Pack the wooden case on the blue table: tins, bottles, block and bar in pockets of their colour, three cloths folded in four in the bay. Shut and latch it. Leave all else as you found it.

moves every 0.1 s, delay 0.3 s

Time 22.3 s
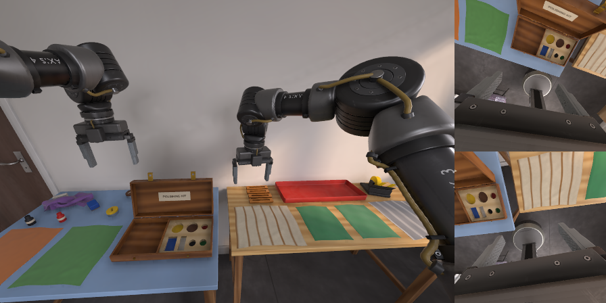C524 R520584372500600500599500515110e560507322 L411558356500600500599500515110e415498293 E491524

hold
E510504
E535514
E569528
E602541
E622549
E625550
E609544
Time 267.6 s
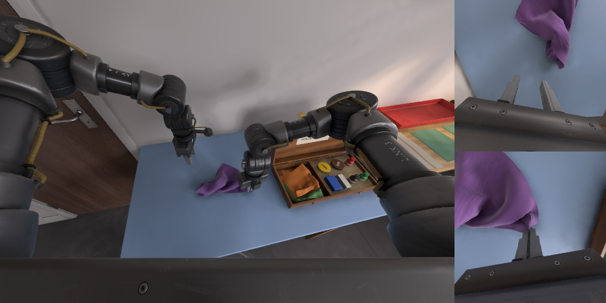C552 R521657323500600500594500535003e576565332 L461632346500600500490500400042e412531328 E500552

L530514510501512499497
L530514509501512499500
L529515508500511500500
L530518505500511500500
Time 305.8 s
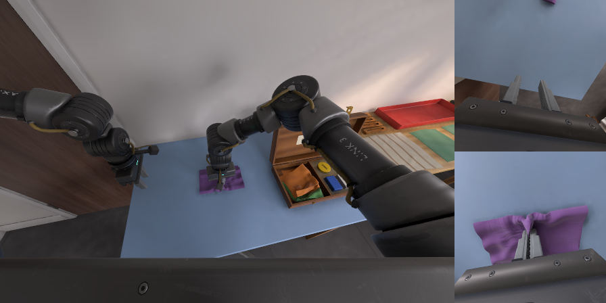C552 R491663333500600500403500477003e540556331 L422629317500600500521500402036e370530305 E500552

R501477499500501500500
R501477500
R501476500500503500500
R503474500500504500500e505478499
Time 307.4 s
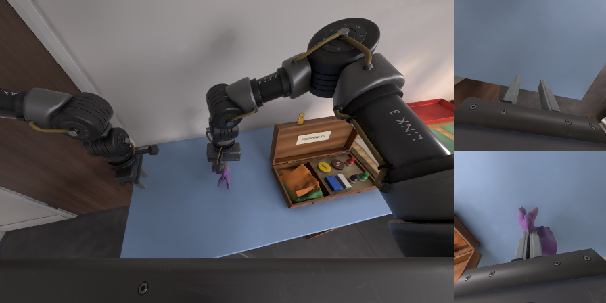C552 R494630332500600500400500498003e549532330 L422629317500600500521500402036e370530305 E500552

R505497499500520500500
R506497498500520499500
R506497498500519499500e504498500
R506498498500519500500
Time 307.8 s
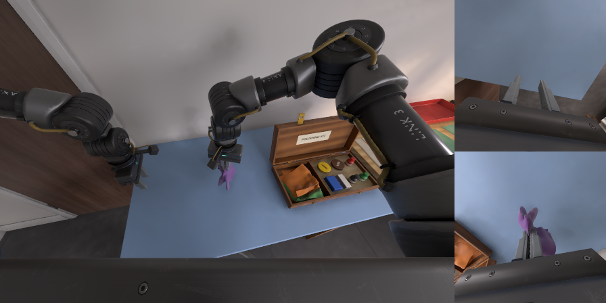C552 R496628332500600500404499526003e552532331 L422629317500600500521500402036e370530305 E500552

R506498498500520500500
R507498497500520500500
R507498498500520500500
R507498498500520500500
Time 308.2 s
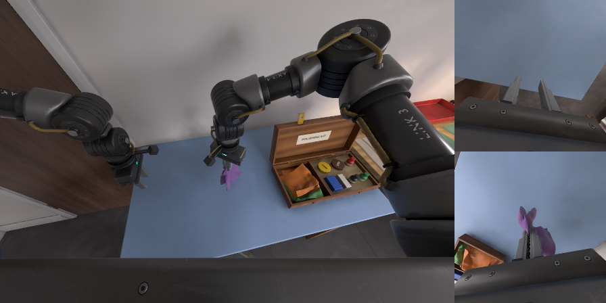C552 R498628331500600500412500547003e553532331 L422629317500600500521500402036e370529305 E500552

R506498498500520500500
R506498498500519500500
R505499498500514500500
hold
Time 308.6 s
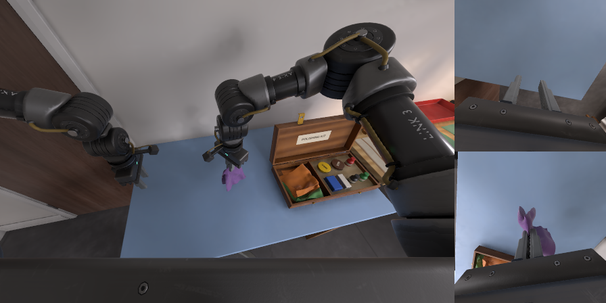C552 R501627330500600500427500569003e556533331 L422629317500600500521500402036e370529305 E500552

hold
hold
R502500499500507500500
R505499498500514500500e505498500
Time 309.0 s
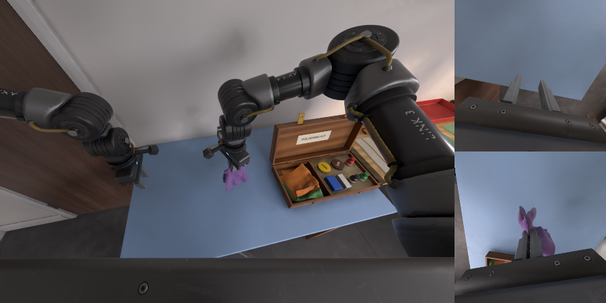C552 R502627330500600500439500579003e558534332 L422629317500600500521500402036e370529305 E500552

R507499498500519500500e505493499
R508499498500520500500e504489498
R507499498499520500500e504492498
R507499498499520500500
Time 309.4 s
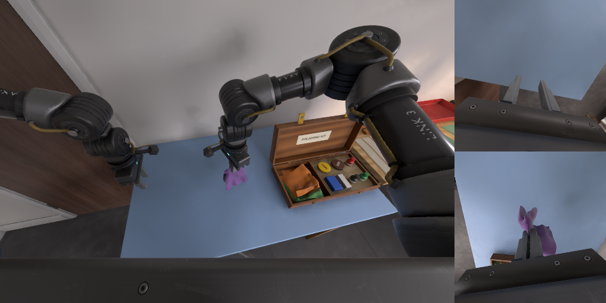C552 R503626329500600500448500586003e559534332 L422629317500600500521500402036e370530305 E500552

R507500498500520500500
R507500498500520500500
R507500498500519500500
R507500498500519500500
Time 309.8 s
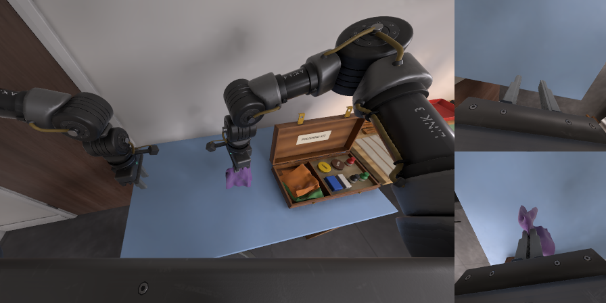C552 R506626328500600500472500596003e561531331 L422629317500600500521500402036e370529306 E500552

R507500498500520500500
R507500498500520500500
R507499499500520500500
R507500498500519500500
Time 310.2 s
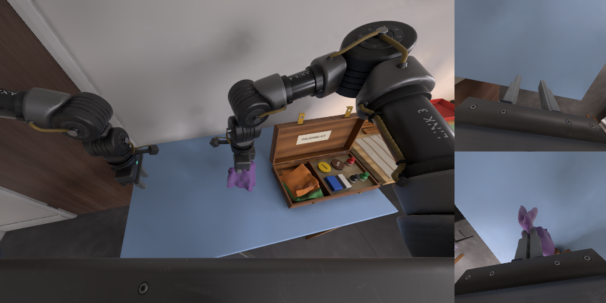C552 R509626328500600500501500600003e565533331 L422629317500600500521500402036e370529305 E500552

R507500498500520500500e505498499
R507500498500520500500e503492498
R507499499500520500500e503488497
R507499498500520500500e504491498
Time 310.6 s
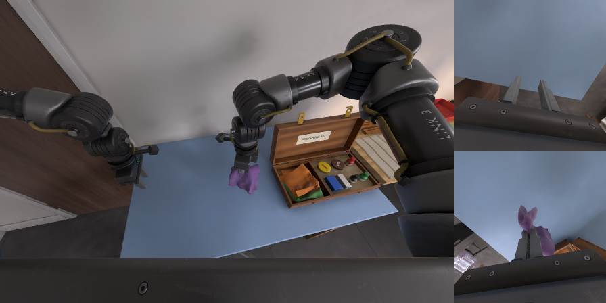C552 R511626327500600500527500596003e567534332 L422629317500600500521500402036e370529305 E500552

R507500498499519500500
R508500498500520500500
R508500498500519500500
R508500498500520500500
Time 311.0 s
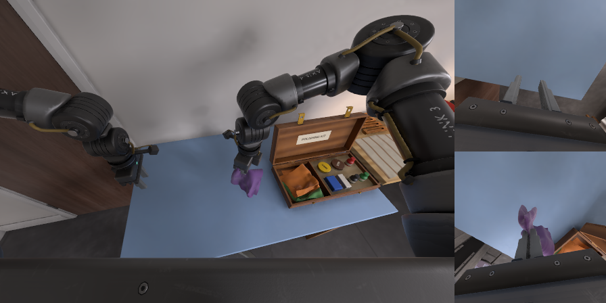C552 R514626327500600500548500587003e569531331 L422629317500600500521500402036e370530305 E500552

R507500498500520500500
R507500498500520500500
R508500498500519500500
R508500499500519500500
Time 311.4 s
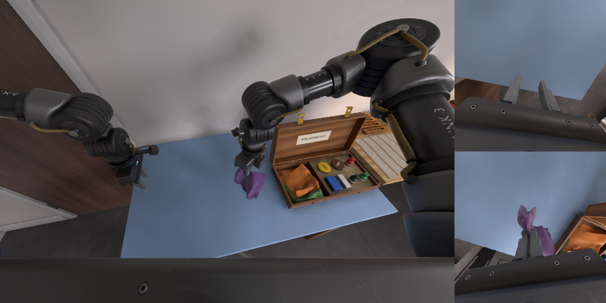C552 R517626326500600500569500572003e571532331 L422629317500600500521500402036e370530306 E500552

R507500499500517500500
R505500499500515500500
R504500499500511500500e507510501
R503500499500507500500e508519502
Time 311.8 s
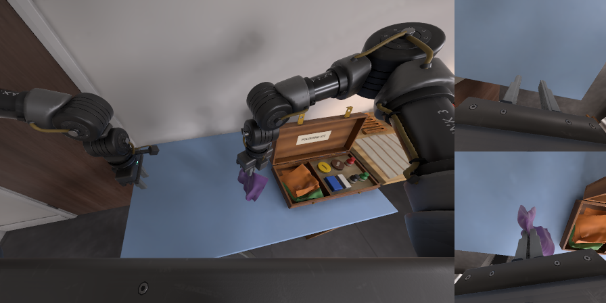C552 R519627325500600500585500552003e575533331 L422629317500600500521500402036e370530305 E500552

R502500499500504500500
hold
hold
hold
